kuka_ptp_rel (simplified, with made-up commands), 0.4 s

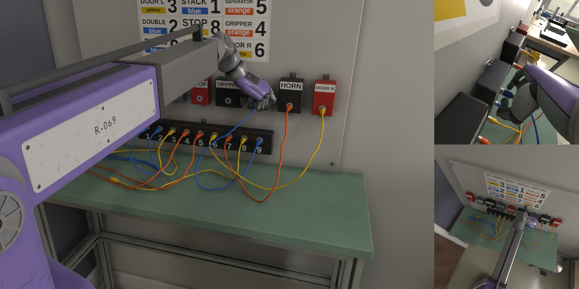R joints -12 91 267 -33 -71 98, 893 83 1012, 32 18 -93, 28 -96 -8, 5, tips 17 29 105, 18 65 104, 7 33 74, -8 29 67, -18 31 58. Torso joints 692. Base. Camera -27 -363 1367, 76 49 -42, 54 -84 -1

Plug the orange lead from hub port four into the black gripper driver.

PTP_REL {A1 -0.57, A2 0.72, A3 -15.4, A4 0.51, A5 -0.97, A6 -0.55}
GRIP(6.8)
SET_thumb({thumb_x 1.0, thumb_y 2.1, thumb_z -0.8})
SET_index({index_x -0.3, index_y -1.0, index_z 0.3})
SET_middle({middle_x -1.2, middle_y 1.9, middle_z 5.7})
SET_ring({ring_x 0.3, ring_y 1.0, ring_z 2.9})
SET_little({little_x -0.5, little_y 1.6, little_z 7.8})
